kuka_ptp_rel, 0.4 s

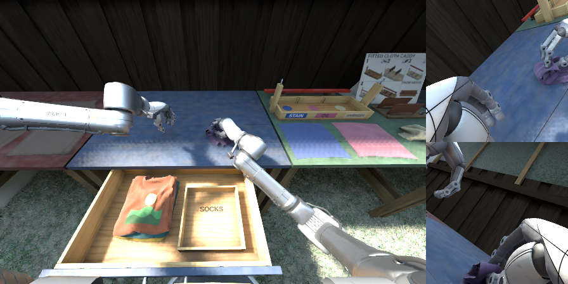R joints 24 22 -37 110 3 -31 33, 675 -9 842, 58 47 -67, 57 36 74, 4, tips 17 43 133, 24 63 135, 6 62 135, -11 57 131. L joints 87 76 -96 129 44 -45 74, 622 202 908, 10 -4 -99, -93 36 -10, 35, tips 14 -25 135, 25 -76 136, 6 -76 135, -12 -77 132. Torso joints 600. Base. Head 0 45. Camera 136 1 1301, 70 0 -71, 0 -100 0

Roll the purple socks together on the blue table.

R: PTP_REL {A1 -0.43, A2 -0.46, A3 0.19, A4 0.18, A5 -0.71, A6 -0.47, A7 0.07}
R: GRIP(0.0)
R: SET_thumb({thumb_x 0.0, thumb_y 0.1, thumb_z 0.9})
L: GRIP(35.2)
